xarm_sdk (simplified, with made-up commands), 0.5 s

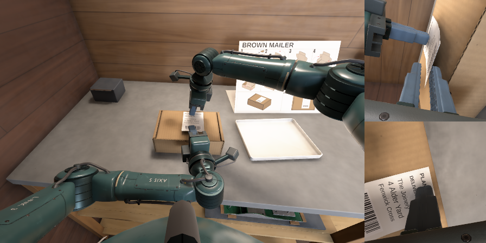R 578 -38 90, 16 13 -98, 99 -7 15, 0. L 469 -31 96, 98 13 -17, -17 -1 -99, 13. Base. Head 0 43. Camera 111 0 475, 73 0 -68, 0 -100 0
right.set_servo_cartesian([577.5, -37.7, 89.8, 171.3, -8.2, 87.0])
right.set_gripper_position(0)
left.set_servo_cartesian([468.8, -31.0, 95.9, -99.7, 0.7, -82.6])
left.set_gripper_position(102)
base.move(0.0, 0.0, 0.0)
head.move(0.0, 43.1)

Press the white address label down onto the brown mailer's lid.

right.set_servo_cartesian([577.4, -37.7, 86.0, 171.5, -8.1, 86.9])
right.set_gripper_position(2)
left.set_servo_cartesian([429.2, -28.8, 73.8, -99.7, 0.7, -82.6])
